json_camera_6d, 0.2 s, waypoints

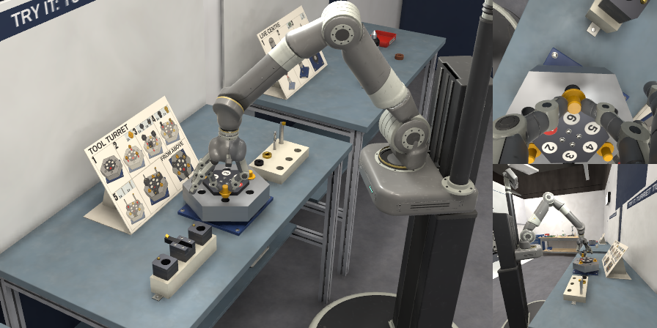R -65 65 2145, -7 85 53, -100 -6 -4, 14, tips 0 -21 175, 30 97 176, 0 16 178, -30 94 176. Base. Camera 2133, 1 -85 -53
{"arm": {"position": [-0.065, 0.065, 2.145], "rotation": [0.005, 0.528, -0.849, -0.997, -0.059, -0.043], "gripper": 0.014, "thumb": [0.000, -0.021, 0.175], "index": [0.030, 0.097, 0.176], "middle": [0.000, 0.016, 0.178], "ring": [-0.030, 0.094, 0.176]}, "base": [0.000, 0.000, 0.000]}

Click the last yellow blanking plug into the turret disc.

{"arm": {"position": [-0.066, 0.068, 2.146], "rotation": [0.006, 0.526, -0.850, -0.997, -0.064, -0.046], "gripper": 0.000, "thumb": [0.000, -0.007, 0.171], "index": [0.030, 0.098, 0.176], "middle": [0.000, -0.005, 0.169], "ring": [-0.030, 0.094, 0.176]}, "base": [0.000, 0.000, 0.000]}
